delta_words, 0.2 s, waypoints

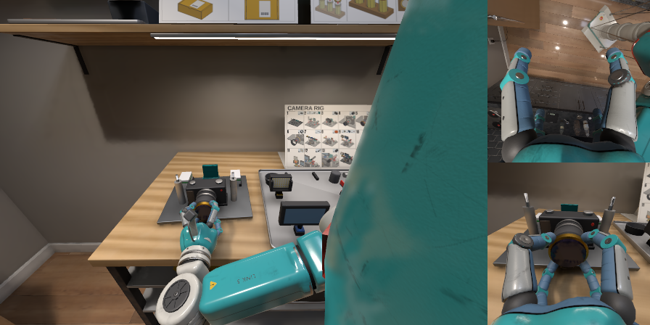R -109 332 331, -9 6 99, 73 68 3, 54, tips 0 -34 122, 33 0 123, 0 34 122, -33 0 123. L -447 -241 -297, 0 100 0, 57 0 82, 126, tips 0 73 123, 73 0 123, 0 -73 123, -73 0 123. Base. Head -55 28. Camera 386, 0 47 88, 100 0 0

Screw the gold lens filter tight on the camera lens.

R right 1 tipleft 1 close 15t500511497i476500491m500495499r524500491 L right 0 B500500500
